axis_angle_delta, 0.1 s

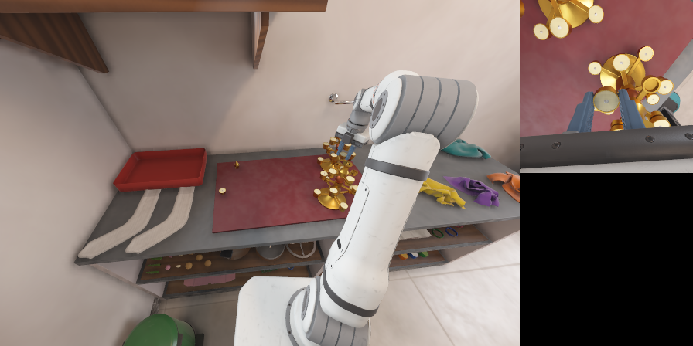R 588 -185 235, 0 1 -100, -73 -68 -1, 30. Base. Camera 6 152 691, 71 2 -70, 3 -100 0

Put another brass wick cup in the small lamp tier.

position: -3.5 -3.6 -0.2; rotation: -0.14 0.00 0.99 3.5; gripper: 0.0
base: 0.0 0.0 0.0
